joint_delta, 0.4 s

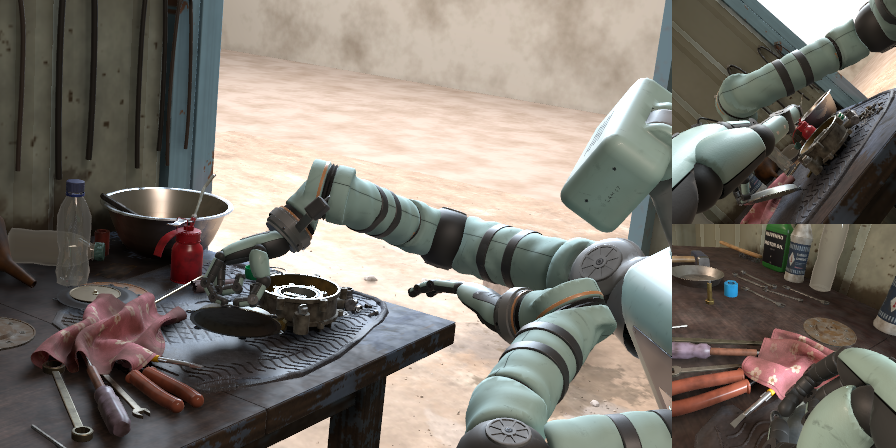R joints 76 80 -24 107 94 -78 95, 681 -250 81, 16 53 -83, 96 -29 -1, 0, tips 14 33 90, 15 50 92, 5 38 55. L joints 109 32 -63 136 50 -88 98, 427 -152 88, 32 -50 -81, -43 69 -59, 19, tips 58 -74 73, 26 -102 96, 4 -110 101. Torso joints 18. Camera 803 1079 545, -18 -95 -25, -98 16 9

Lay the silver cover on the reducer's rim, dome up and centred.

R367546620492554658427500t500503499i501496498m500500500 L500500500500500500500499t500500500i500500501m500501501
